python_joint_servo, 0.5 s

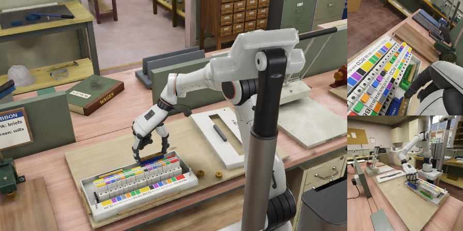R joints -3 20 100 20 76 -128, 572 156 99, 0 -1 -100, 1 100 -1, 60, tips 22 10 176, 22 119 178, 9 64 89, -15 60 80, -31 59 72. Torso joints 424. Base. Camera -524 566 1009, 77 -36 -53, -44 -90 -3
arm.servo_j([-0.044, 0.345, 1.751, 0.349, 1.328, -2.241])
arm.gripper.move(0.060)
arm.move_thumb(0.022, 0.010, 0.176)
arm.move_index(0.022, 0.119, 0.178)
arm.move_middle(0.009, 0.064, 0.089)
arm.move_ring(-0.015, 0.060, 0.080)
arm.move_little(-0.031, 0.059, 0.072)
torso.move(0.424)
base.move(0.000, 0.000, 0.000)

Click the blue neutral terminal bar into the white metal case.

arm.servo_j([-0.039, 0.358, 1.754, 0.364, 1.322, -2.258])
arm.gripper.move(0.045)
arm.move_thumb(0.022, 0.027, 0.176)
arm.move_index(0.023, 0.103, 0.177)
arm.move_little(-0.030, 0.059, 0.073)
